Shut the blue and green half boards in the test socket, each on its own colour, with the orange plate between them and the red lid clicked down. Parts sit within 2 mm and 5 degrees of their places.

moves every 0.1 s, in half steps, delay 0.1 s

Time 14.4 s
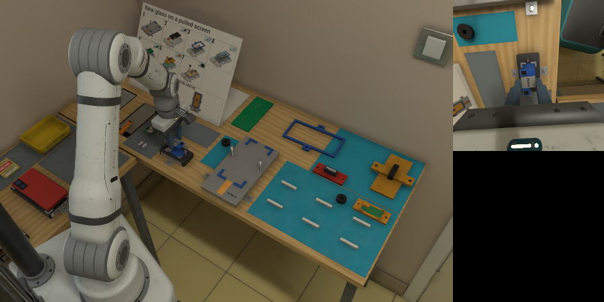C548 R447752487500600500441500419027e432622426

R494530498
R496534499
R498528499
R500522500
R499516502
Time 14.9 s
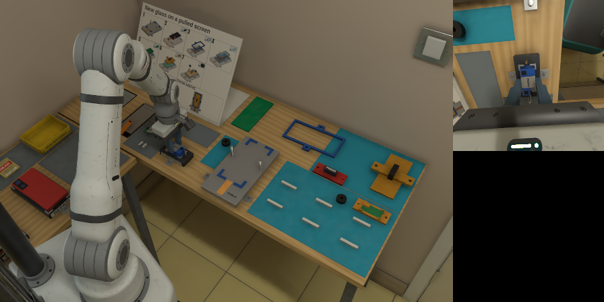C548 R446758486500600500441500419027e433625430

R500510500
R500508500
R500506500
R500506500
hold
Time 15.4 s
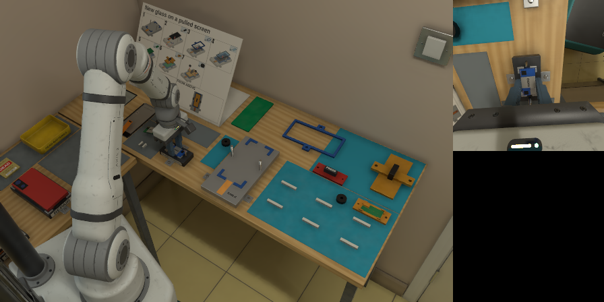C548 R446761486500600500441500419027e433627432

hold
R499500502500500500510
R499500502500500500509
hold
hold
hold
